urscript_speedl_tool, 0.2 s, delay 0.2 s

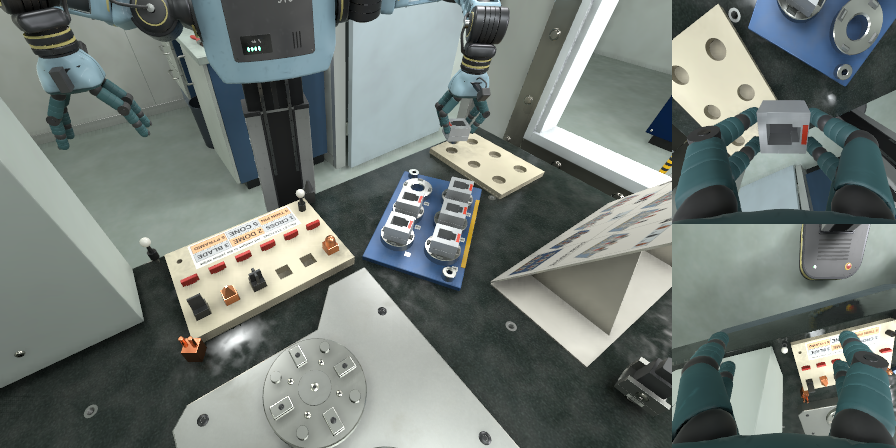R -424 296 536, 0 100 0, 96 0 29, 112, tips 19 -66 131, 19 66 131, -19 66 131, -19 -66 131. L 295 419 755, -3 100 0, -100 -3 -5, 45, tips 19 30 130, 19 -31 131, -19 -31 131, -19 30 131. Base. Camera 548, -2 71 70, 100 2 0

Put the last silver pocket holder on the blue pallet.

speedl(in_tool([0.000, 0.000, 0.000, 0.00, 0.00, 0.00]), a=5) # right
rq_move(0) # right
set_thumb([0.000, 0.000, 0.000]) # right
set_index([0.000, 0.000, 0.000]) # right
set_middle([0.000, 0.000, 0.000]) # right
set_ring([0.000, 0.000, 0.000]) # right
speedl(in_tool([0.046, 0.095, -0.017, -0.02, -0.03, -1.70]), a=5) # left
rq_move(187) # left
set_thumb([0.000, 0.000, 0.000]) # left
set_index([0.000, 0.000, 0.000]) # left
set_middle([0.000, 0.000, 0.000]) # left
set_ring([0.000, 0.000, 0.000]) # left
set_base([0.000, 0.000, 0.00])
